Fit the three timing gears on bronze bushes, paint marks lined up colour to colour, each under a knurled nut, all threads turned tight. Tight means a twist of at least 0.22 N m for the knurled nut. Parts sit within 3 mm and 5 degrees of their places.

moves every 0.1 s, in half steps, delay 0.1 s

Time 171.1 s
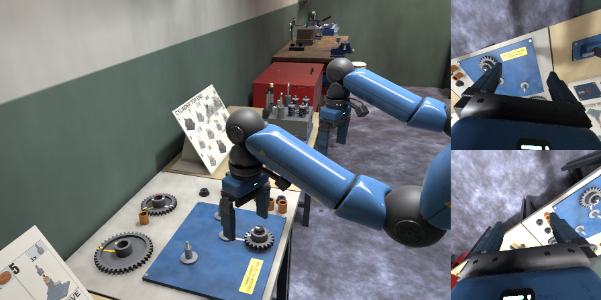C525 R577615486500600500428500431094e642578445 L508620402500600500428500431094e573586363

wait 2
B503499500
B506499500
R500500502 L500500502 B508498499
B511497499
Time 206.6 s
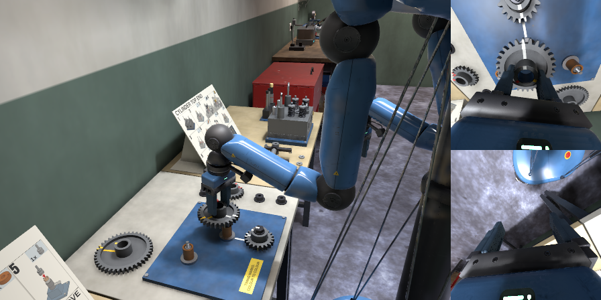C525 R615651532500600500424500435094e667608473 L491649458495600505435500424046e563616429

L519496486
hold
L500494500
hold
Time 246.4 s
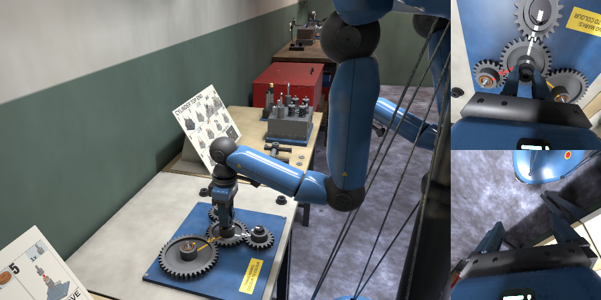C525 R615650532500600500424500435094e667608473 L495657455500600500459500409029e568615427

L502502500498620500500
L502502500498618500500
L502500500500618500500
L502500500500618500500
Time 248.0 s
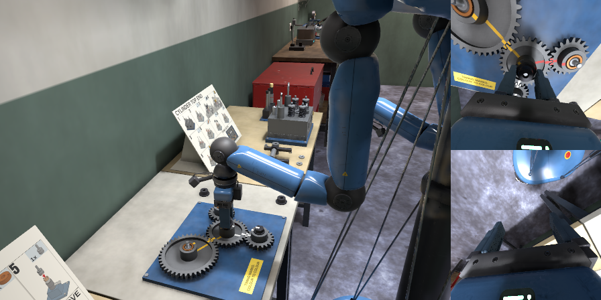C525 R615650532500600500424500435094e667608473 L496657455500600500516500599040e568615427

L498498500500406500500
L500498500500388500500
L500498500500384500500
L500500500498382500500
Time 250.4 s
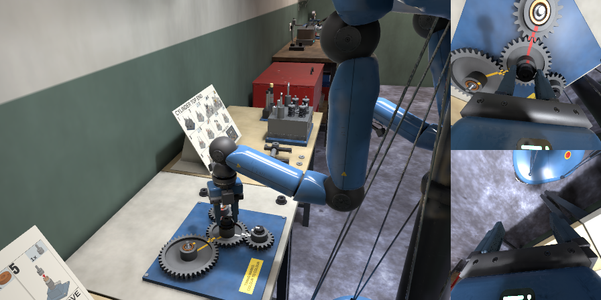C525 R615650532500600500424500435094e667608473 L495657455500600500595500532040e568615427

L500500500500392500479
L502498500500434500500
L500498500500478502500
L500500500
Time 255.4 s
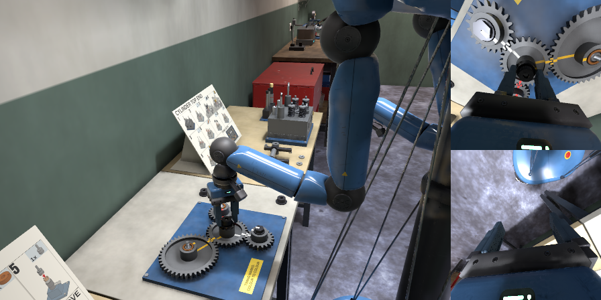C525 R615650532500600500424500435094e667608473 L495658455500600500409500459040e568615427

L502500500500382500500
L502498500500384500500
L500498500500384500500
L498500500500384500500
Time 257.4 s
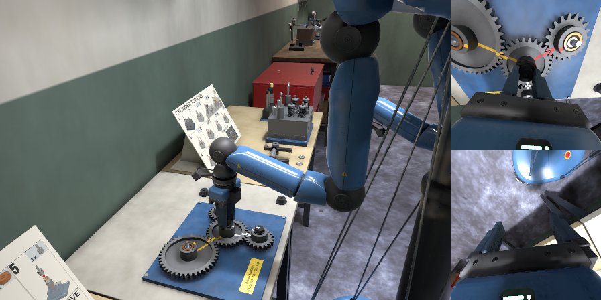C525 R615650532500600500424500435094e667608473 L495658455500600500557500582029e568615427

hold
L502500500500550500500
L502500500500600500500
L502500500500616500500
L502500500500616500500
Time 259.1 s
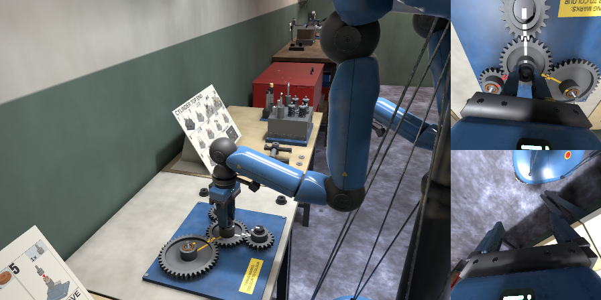C525 R615650532500600500424500435094e667608473 L495658455500600500439500421029e568615427

L502500500500618500500
L502500500500616500500
L502500500500616500500
L502500500500616500500
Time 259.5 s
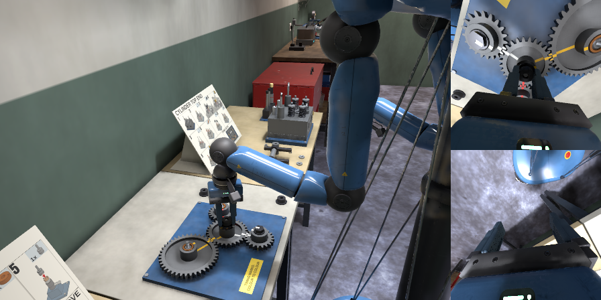C525 R615650532500600500424500435094e667608473 L495658455500600500400500499029e568615427

L502500500500616500500
L502500500500618500500
L502500500500618500500
L502500500500616500500
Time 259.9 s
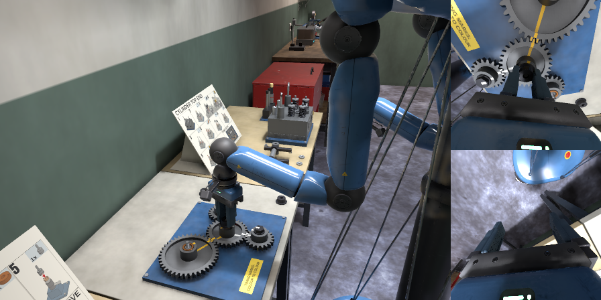C525 R615650532500600500424500435094e667608473 L495658455500600500437500578029e568615427

L502500500500616500500
L502500500500608500511
L502498500500568500500
hold
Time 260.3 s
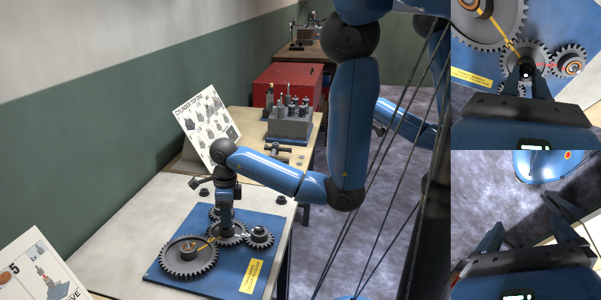C525 R615650532500600500424500435094e667608473 L495658455500600500513500599029e568615427

hold
L502498500500500500500
hold
L500500500500492500500
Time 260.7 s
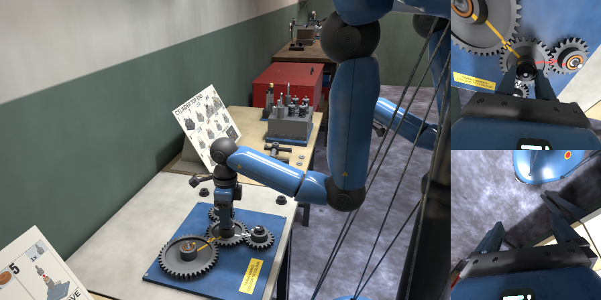C525 R615650532500600500424500435094e667608473 L496658455500600500518500598040e569615427

L498500500500450500500
L498500500500404500500
L500500500500386500500
L500500500500384500500
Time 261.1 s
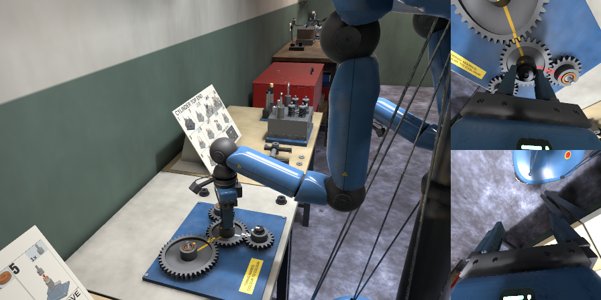C525 R615650532500600500424500435094e667608473 L495658455500600500459500591040e568615427

L500500500500384500500
L500500500500384500500
L500500500500384500500
L500500500500382500500
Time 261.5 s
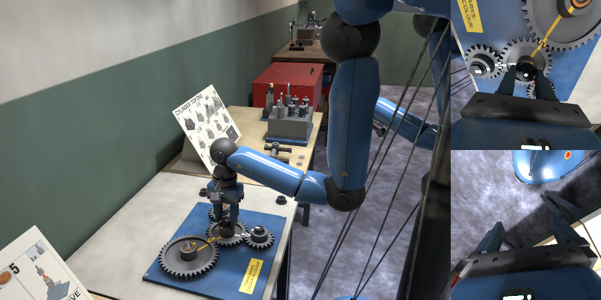C525 R615650532500600500424500435094e667608473 L495658455500600500407500535040e568615427

L500498500500382500500
L500498500500384500500
L500500500500384500500
L500500500500384500500
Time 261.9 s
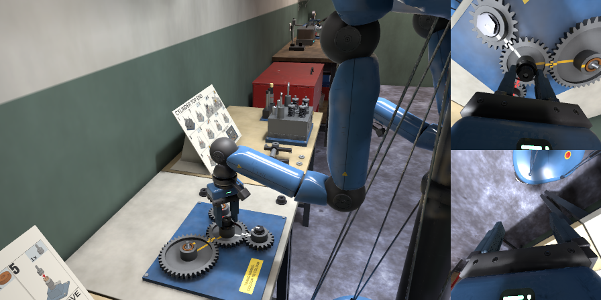C525 R615650532500600500424500435094e667608473 L495658455500600500421500439040e568615427

L500500500500384500500
L500500500500384500500
L500500500500384500500
L500498500500384500500
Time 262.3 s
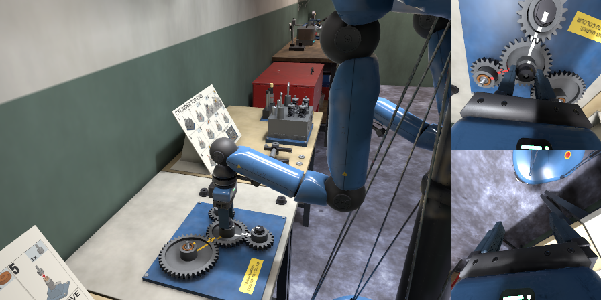C525 R615650532500600500424500435094e667608473 L495658455500600500487500401040e568615427

L500498500500382500500
L500500500500382500500
L502500500500384500500
L500500500500384500500
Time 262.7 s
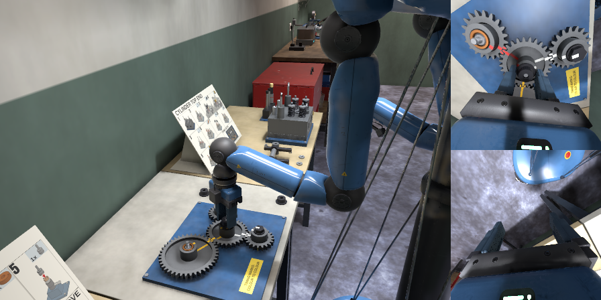C525 R615650532500600500424500435094e667608473 L495658455500600500577500436040e568615427

L500500500500384500500
L500500500500384500500
L500500500500382500500
L500500500500382502500
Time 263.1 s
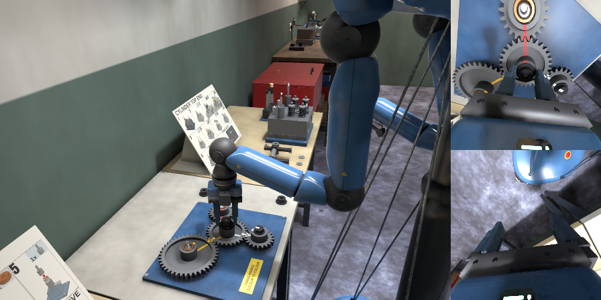C525 R615650532500600500424500435094e667608473 L495658455501600500600499510040e568615427

L500498500500384502500
L500498500500392500479
L500500500500434500500
L500500500500478500500
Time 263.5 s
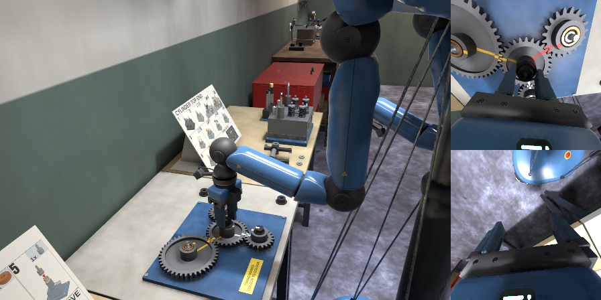C525 R615650532500600500424500435094e667608473 L495658456500600500559500581035e568615427

hold
L502500500
hold
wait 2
L502500500500550500500
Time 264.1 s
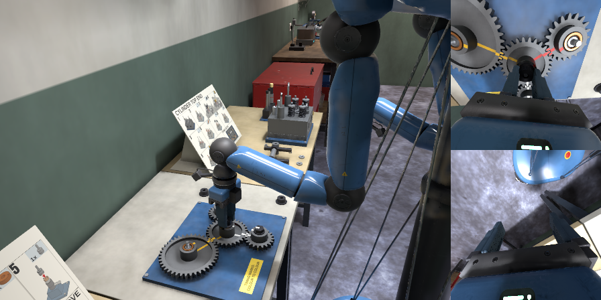C525 R615650532500600500424500435094e667608473 L495658455500600500558500582029e568615427

L502500500500600500500
L500500502500614498500
L502500502500616498500
L502500502500618500500
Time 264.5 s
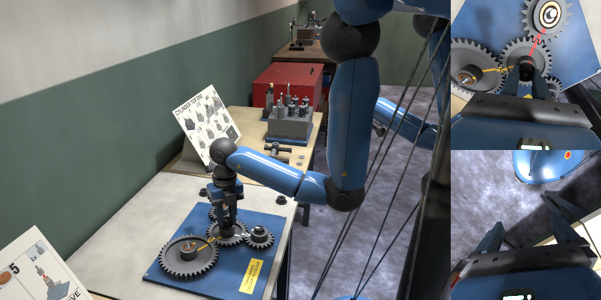C525 R615650532500600500424500435094e667608473 L495658455500600500599500514029e568615427

L502500502500618500500
L502500502500616498500
L502500502500616498500
L502500502500618498500
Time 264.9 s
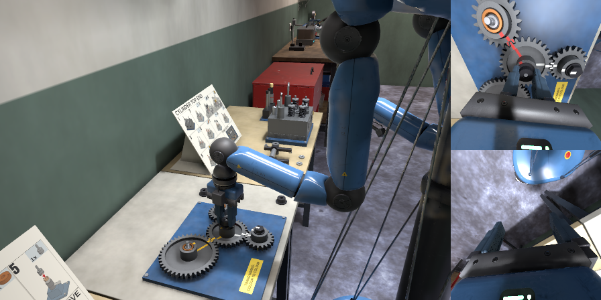C525 R615650532500600500424500435094e667608473 L495658455500600499580500439029e568615427

L502500500500618498500
L502500500500616498500
L502500500500616498500
L502500500500618498500
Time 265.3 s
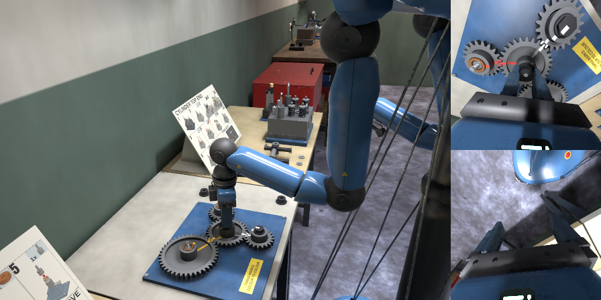C525 R615650532500600500424500435094e667608473 L495658455500600500502500400029e568615427

L502500500500616498500
L502500500500616500500
L502500500500616500500
L502500500500616500500
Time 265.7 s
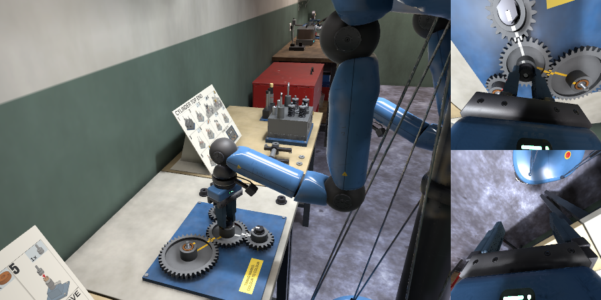C525 R615650532500600500424500435094e667608473 L495658455500600500423500436029e568615427

L502500500500618500500
L502500500500618500500
L502500500500616500500
L502500500500616500500
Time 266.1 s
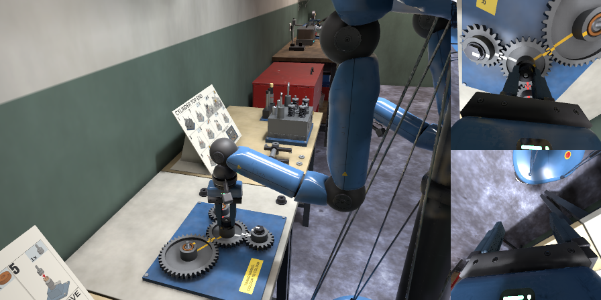C525 R615650532500600500424500435094e667608473 L495658455500600500402500521029e568615427

L502500500500618500500
L502500500500618500500
L502500500500616500500
L500500500500616500500
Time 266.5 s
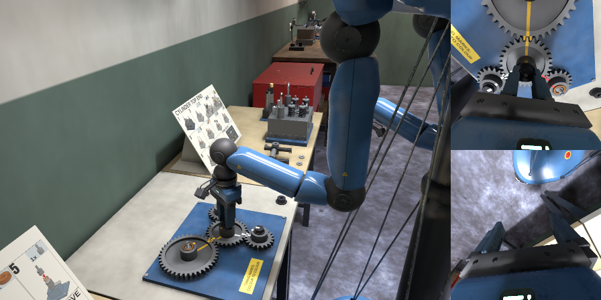C525 R615650532500600500424500435094e667608473 L495658455500600500456500590029e569615427

L500500500500608500511
L500500500500566500500
L500500500500524500500
hold
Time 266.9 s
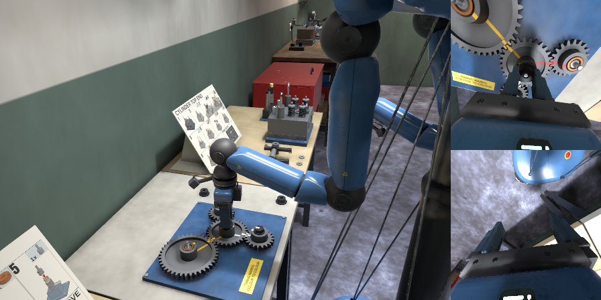C525 R615650532500600500424500435094e667608473 L495658455500600500517500598031e568615427

hold
hold
L500498500500492500500
L500498500500452500500
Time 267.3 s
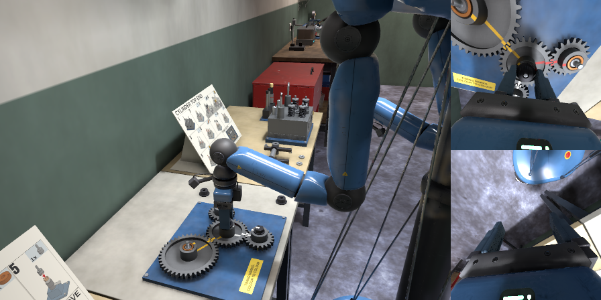C525 R615650532500600500424500435094e667608473 L495658455500600500517500598040e569615427

L500500500500412500500
L500500500500396500500
L500500500500392500500
L500500500500392500500
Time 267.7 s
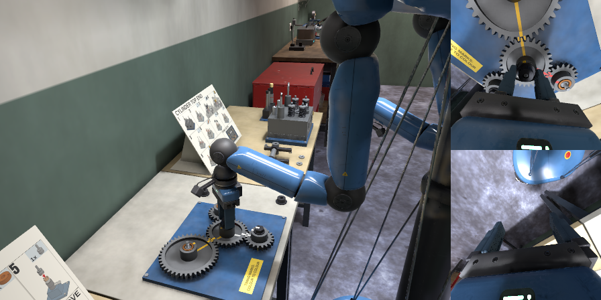C525 R615650532500600500424500435094e667608473 L495658455500600500454500589040e568615427

L502500500500392500500
L502500500500392500500
L500500500500392500500
L500500500500392498500
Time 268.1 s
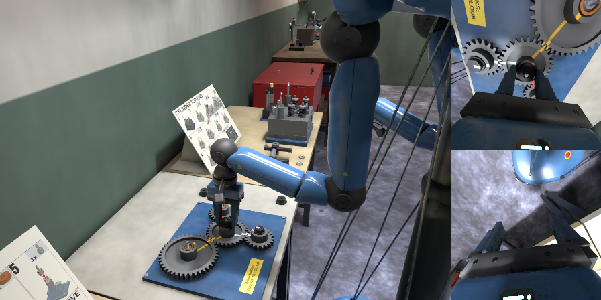C525 R615650532500600500424500435094e667608473 L495658455500600500401500515040e569615427

L500498500500392498500
L500498500498392500500
L500500500498392500500
L500500500500392500500
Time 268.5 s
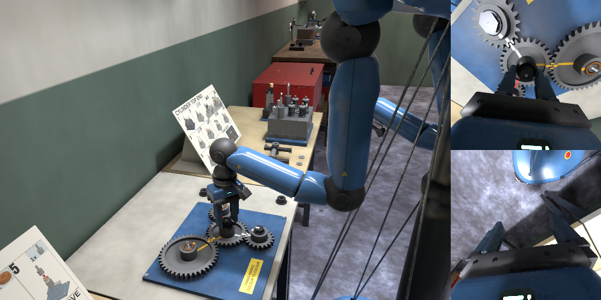C525 R615650532500600500424500435094e667608473 L496658455500600500423500437040e568615427

L500500500500392500500
L500500500500392500500
L500500500500400500479
L500500500500438500500
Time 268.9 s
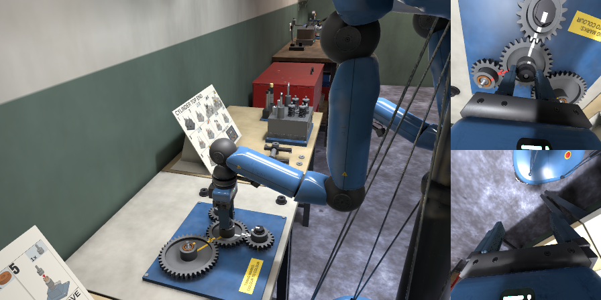C525 R615650532500600500424500435094e667608473 L495658455500600500484500401040e568615427

hold
L500498500500498500500
hold
hold
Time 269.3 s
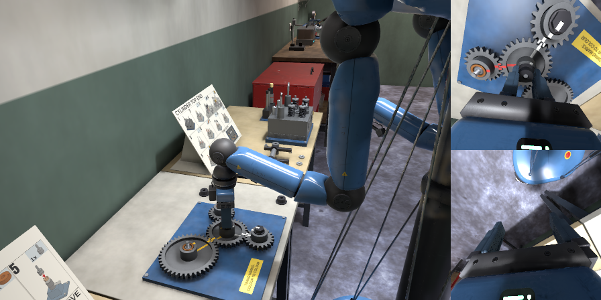C525 R615650532500600500424500435094e667608473 L495658455501600500502500400029e568615427

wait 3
L500502500500546500500
L500504502500592500500
L500504502500606500500
L500506502500610500500
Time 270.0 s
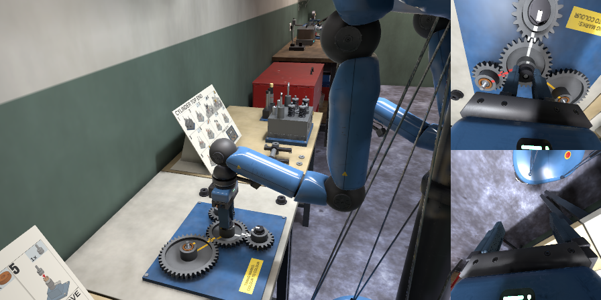C525 R615650532500600500424500435094e667608473 L495659455500600500449500414029e568615427

L500508502502610500500
L500512502502608500500
L500516502500608500500
L502516500498610500500
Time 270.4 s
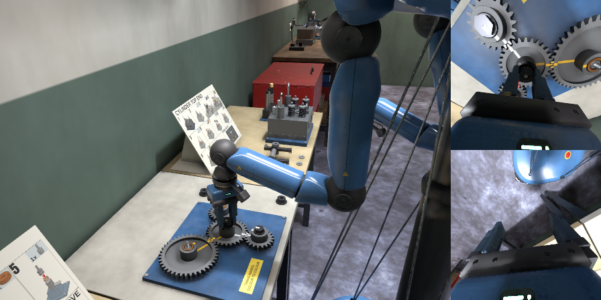C525 R615650532500600500424500435094e667608473 L495659455500600500405500470029e568615427

L502516500500610500500
L502516500500610500500
L502516500500610500500
L502516500500608500500
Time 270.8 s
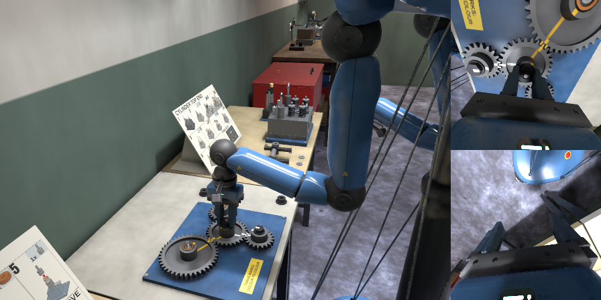C525 R615650532500600500424500435094e667608473 L495659455500600500420500559029e568615427

L502516500500608500500
L500516500500612500500
L498516500500612500500
L496516499500602498500
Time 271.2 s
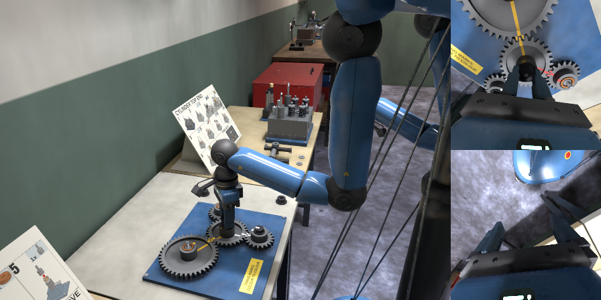C525 R616650532500600500424500435094e667608473 L496659455500600500489500599030e569615427

L496516501500564500500
L498516502500524500500
hold
hold
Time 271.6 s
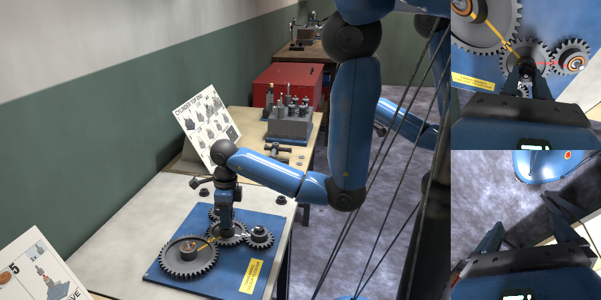C525 R616650532500600500424500435094e667608473 L496659455500600500517500599030e568615427

L500508502
L500500502500502500514
L500498502
hold
L500498502500500500500
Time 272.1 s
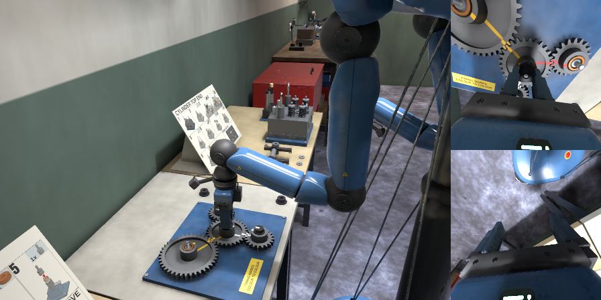C525 R615650532500600500424500435094e667609473 L496659455500600500518500598029e569615427

hold
hold
hold
hold
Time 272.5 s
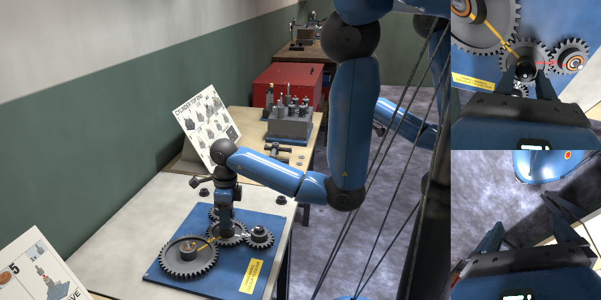C525 R615650532500600500424500435094e667608473 L495659456500600500518500598043e568615427

hold
L500498500500456500500
L500496500500412500500
L500498500500398500500
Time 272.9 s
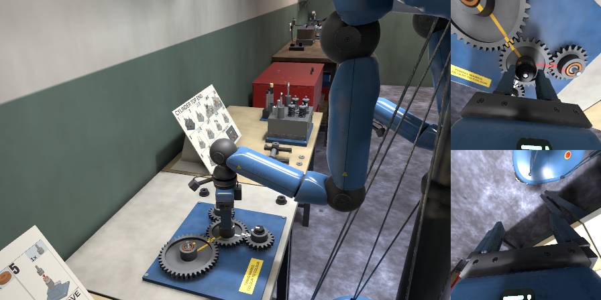C525 R615650532500600500424500435094e667608473 L495658456500600500485500599043e568615427

L500500500500396500500
L500500500500396500500
L500500500500404500476
L500500500500440500500
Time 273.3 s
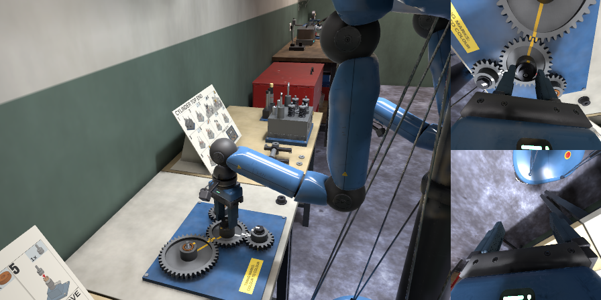C525 R615650532500600500424500435094e667608473 L495658456500600500420500560043e568615427

hold
hold
hold
hold
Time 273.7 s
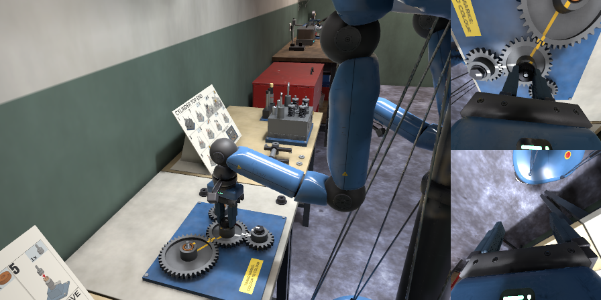C525 R615650532500600500424500435094e667608473 L495658456500600500415500552030e568615427

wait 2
L500508500500516500500
L500514500500536500500
L500520500500562500500
L500522500500584500500
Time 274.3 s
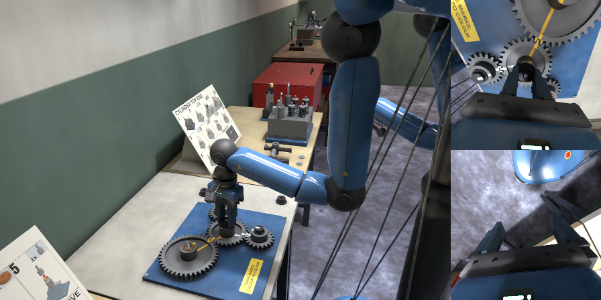C525 R615650532500600500424500435094e667608473 L495659456500600500426500567030e568615427

L500524500500596500500
L498524500500602498500
L498524500500596498500
L498524500500580500500
